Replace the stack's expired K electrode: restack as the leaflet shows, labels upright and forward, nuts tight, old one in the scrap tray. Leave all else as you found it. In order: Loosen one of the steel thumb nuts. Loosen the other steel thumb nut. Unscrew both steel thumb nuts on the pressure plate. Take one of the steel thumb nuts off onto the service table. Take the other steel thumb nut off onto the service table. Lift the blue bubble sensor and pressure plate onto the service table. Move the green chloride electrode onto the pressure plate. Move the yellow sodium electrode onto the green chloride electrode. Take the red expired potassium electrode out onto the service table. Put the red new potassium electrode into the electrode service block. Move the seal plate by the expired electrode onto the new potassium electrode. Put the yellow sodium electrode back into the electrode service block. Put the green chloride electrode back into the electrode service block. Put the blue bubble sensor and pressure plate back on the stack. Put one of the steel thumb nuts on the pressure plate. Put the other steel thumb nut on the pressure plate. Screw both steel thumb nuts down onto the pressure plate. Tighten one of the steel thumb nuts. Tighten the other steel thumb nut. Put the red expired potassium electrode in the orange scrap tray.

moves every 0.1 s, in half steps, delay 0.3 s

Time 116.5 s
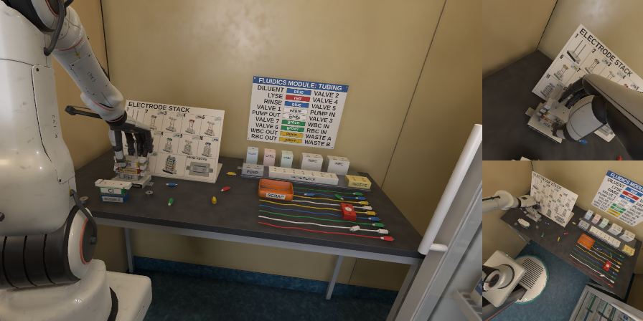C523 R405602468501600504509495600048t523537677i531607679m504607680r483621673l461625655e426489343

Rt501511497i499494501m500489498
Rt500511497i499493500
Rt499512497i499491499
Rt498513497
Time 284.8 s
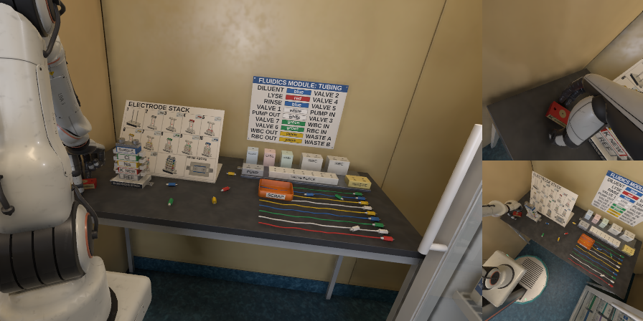C523 R369621453498600504464496593069t522523677i533613678m508613679r486557594l470555585e420491350

Rt501508500i499494501m500491500
Rt500506500i499493501m501491500
Rt500510498m501491500
Rt499512497i500491500m501490499
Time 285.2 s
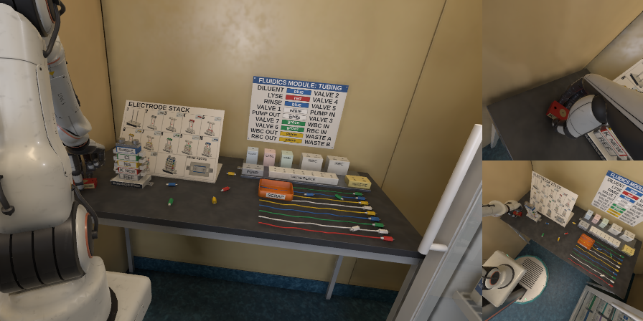C523 R369621453498600504464496593038t524545677i532605680m505604680r486557594l470555585e420491350

R503500498500502500500t498511497i500490499m501490498
Rt497511497
Rt496511496
hold
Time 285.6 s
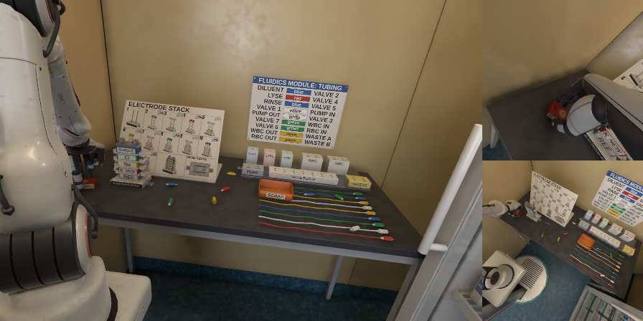C523 R369620453498600504464496593035t525545678i531602681m505600682r486557594l470555585e420490350

R502496499
R502486499
R500460500
R500430500
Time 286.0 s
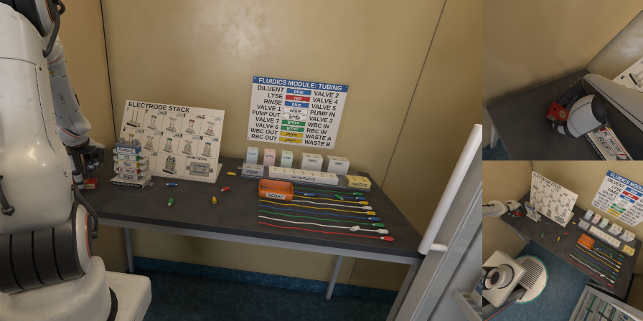C523 R370620453498600504465496593035t522543678i531599681m505599682r486557594l470555585e420490350

R502406499
R502392499
R503386498
R507386500
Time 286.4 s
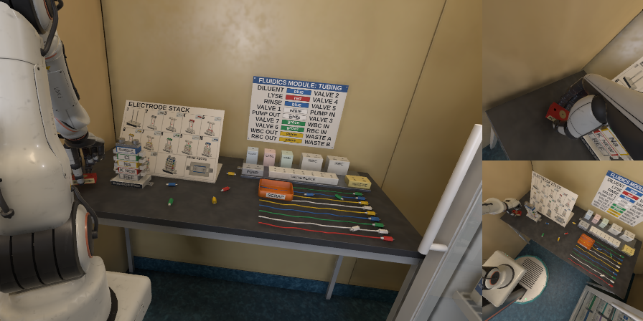C523 R370613453498600504465496594035t521542677i531599681m505599682r486557594l470555585e422489345

R523390502500506500500
R543400504500512500500
R567418505497518499500
R590440507497522499500
